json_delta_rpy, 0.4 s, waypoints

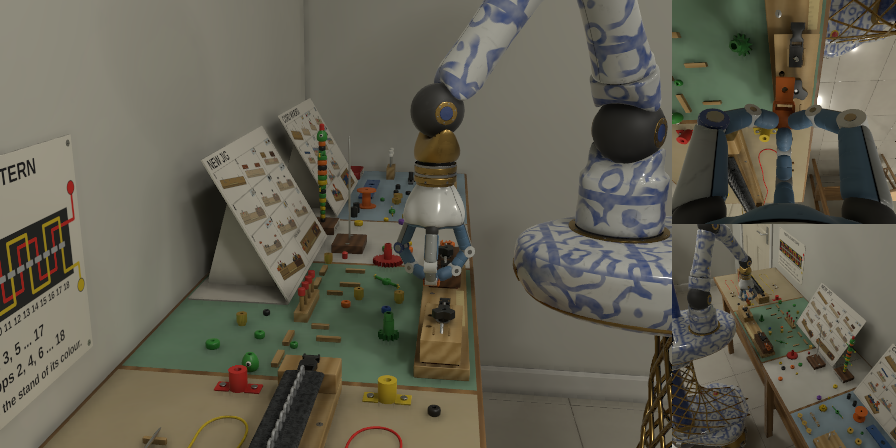R 363 216 128, 0 1 -100, -85 53 1, 11, tips 0 -15 131, 12 7 131, -10 6 131. Base. Camera 343 1231 503, 15 -95 -27, -99 -16 -1

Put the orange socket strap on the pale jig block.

{"arm": {"position": {"x": 0.1, "y": 0.1, "z": -0.1}, "rotation": {"roll": -0.2, "pitch": 0.1, "yaw": -0.1}, "grip": 0.05, "thumb": {"thumb_x": 0.0, "thumb_y": 0.7, "thumb_z": -0.2}, "index": {"index_x": -2.0, "index_y": -0.9, "index_z": -1.1}, "middle": {"middle_x": 2.3, "middle_y": -0.6, "middle_z": -1.8}}, "base": {"forward": -5.5, "left": 43.5, "turn_left": 0.0}}
